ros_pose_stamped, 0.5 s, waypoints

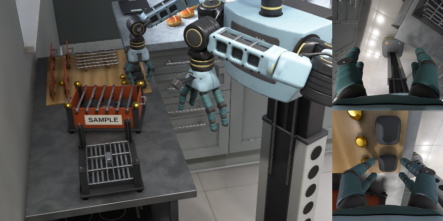R 167 -572 55, 0 0 -100, -91 41 0, 52, tips 19 -34 131, 19 34 131, -19 34 131, -19 -34 131. L 397 108 296, 0 0 -100, 0 -100 0, 112, tips 19 66 131, 19 -66 131, -19 -66 131, -19 66 131. Base. Camera 1084 951 960, -48 -71 -51, -81 58 -4
right_pose: {position: {x: 0.1669, y: -0.5720, z: 0.0545}, orientation: {x: -0.543, y: 0.839, z: -0.002, w: 0.001}}
right_gripper: {position: 0.0516}
right_thumb: {thumb_x: 0.0186, thumb_y: -0.0337, thumb_z: 0.1311}
right_index: {index_x: 0.0186, index_y: 0.0341, index_z: 0.1311}
right_middle: {middle_x: -0.0186, middle_y: 0.0342, middle_z: 0.1310}
right_ring: {ring_x: -0.0186, ring_y: -0.0337, ring_z: 0.1309}
left_pose: {position: {x: 0.3971, y: 0.1083, z: 0.2961}, orientation: {x: -1.000, y: 0.000, z: 0.001, w: 0.000}}
left_gripper: {position: 0.1117}
left_thumb: {thumb_x: 0.0186, thumb_y: 0.0661, thumb_z: 0.1310}
left_index: {index_x: 0.0186, index_y: -0.0661, index_z: 0.1310}
left_middle: {middle_x: -0.0186, middle_y: -0.0661, middle_z: 0.1310}
left_ring: {ring_x: -0.0186, ring_y: 0.0661, ring_z: 0.1310}
base: {forward: 0.0000, left: 0.0000, turn_left: 0.000}

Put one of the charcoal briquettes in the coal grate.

right_pose: {position: {x: 0.1659, y: -0.5716, z: 0.0300}, orientation: {x: -0.543, y: 0.840, z: -0.002, w: 0.001}}
right_thumb: {thumb_x: 0.0186, thumb_y: -0.0344, thumb_z: 0.1308}
right_index: {index_x: 0.0186, index_y: 0.0346, index_z: 0.1309}
right_middle: {middle_x: -0.0186, middle_y: 0.0352, middle_z: 0.1308}
right_ring: {ring_x: -0.0186, ring_y: -0.0343, ring_z: 0.1307}
left_pose: {position: {x: 0.3970, y: 0.1082, z: 0.2960}, orientation: {x: -1.000, y: 0.000, z: 0.001, w: 0.000}}
